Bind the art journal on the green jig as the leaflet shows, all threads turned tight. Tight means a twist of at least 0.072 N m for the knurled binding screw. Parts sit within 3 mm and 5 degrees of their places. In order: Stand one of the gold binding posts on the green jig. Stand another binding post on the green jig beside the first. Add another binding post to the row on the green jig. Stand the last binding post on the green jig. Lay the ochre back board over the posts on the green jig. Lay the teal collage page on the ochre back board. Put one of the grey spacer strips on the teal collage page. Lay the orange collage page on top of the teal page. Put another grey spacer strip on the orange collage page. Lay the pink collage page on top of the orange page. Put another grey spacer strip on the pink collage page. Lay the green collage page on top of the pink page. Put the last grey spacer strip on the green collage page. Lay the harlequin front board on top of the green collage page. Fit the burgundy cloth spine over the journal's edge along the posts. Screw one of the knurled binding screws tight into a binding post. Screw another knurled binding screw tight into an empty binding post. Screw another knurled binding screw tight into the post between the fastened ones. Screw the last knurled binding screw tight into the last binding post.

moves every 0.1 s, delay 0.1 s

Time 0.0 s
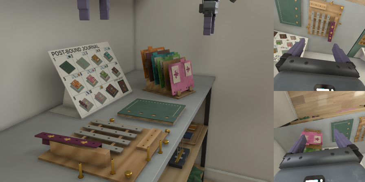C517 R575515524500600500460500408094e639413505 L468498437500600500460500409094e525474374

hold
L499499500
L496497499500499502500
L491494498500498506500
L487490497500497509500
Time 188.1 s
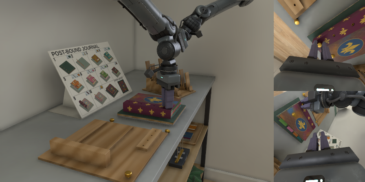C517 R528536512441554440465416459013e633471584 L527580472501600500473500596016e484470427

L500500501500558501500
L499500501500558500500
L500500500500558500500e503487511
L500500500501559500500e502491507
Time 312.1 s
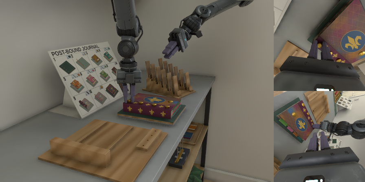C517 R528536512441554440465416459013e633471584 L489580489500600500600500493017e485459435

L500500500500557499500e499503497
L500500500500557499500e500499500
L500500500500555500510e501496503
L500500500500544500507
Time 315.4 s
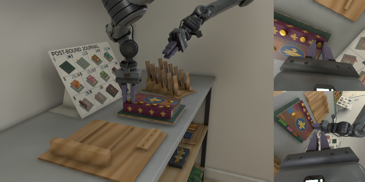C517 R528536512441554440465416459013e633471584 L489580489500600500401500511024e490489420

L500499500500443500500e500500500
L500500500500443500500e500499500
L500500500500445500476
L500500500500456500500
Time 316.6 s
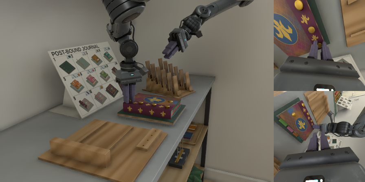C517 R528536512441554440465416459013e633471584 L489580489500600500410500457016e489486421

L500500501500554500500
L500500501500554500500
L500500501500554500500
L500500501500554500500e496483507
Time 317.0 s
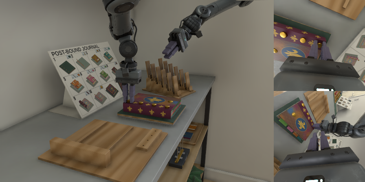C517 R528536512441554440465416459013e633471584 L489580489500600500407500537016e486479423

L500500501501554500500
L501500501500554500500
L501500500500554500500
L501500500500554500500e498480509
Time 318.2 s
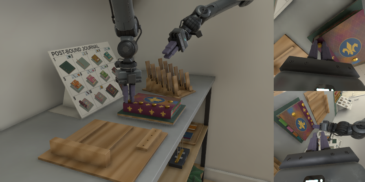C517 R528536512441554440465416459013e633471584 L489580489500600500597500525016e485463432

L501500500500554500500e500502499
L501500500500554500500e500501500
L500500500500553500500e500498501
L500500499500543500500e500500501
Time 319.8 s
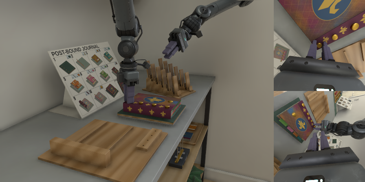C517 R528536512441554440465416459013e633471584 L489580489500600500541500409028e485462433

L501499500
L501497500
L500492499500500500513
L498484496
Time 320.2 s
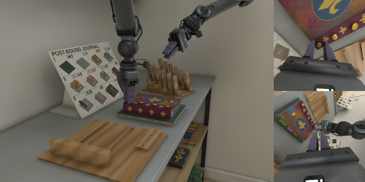C517 R528536512441554440465416459013e633471584 L489580489500600499541500409032e485462433

L495476491
L493466485
L491460480
L490461478
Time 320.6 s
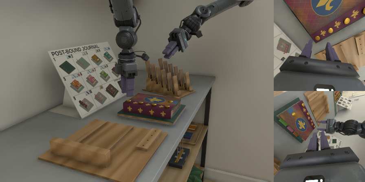C517 R528536512441554440465416459013e633471584 L488569485500600500541500409045e481454427

L491466479
L494475485
L496485490
L498493495
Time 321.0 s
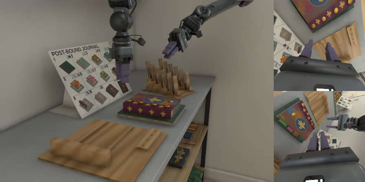C517 R528536512441554440465416459013e633471584 L484554476500600500541500409045e476443416

hold
hold
hold
hold
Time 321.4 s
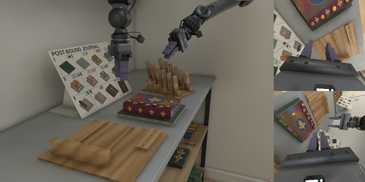C517 R528536512441554440465416459013e633471584 L483552475500600499541500409045e476441415

hold
hold
hold
hold
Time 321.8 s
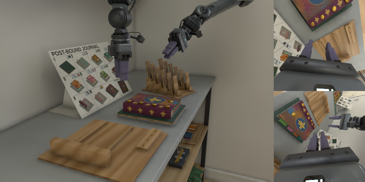C517 R528536512441554440465416459013e633471584 L483552475500600499541500409045e476441415

hold
hold
hold
hold
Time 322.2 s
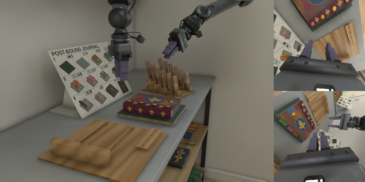C517 R528536512441554440465416459013e633471584 L483552475500600499541500409045e476441415

done
